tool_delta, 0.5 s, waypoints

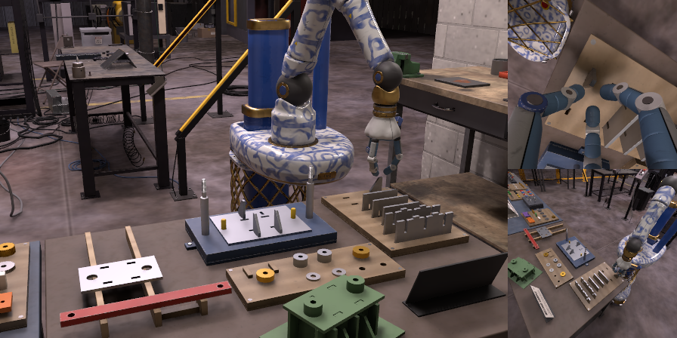R 338 478 1371, -1 100 0, 35 0 -94, 22, tips 0 -19 147, 16 9 146, -16 10 146. Base. Camera 1388, 0 33 94, 100 0 0

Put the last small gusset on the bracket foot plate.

R500500529500500499500t500502500i499499500m501499500 B500500500
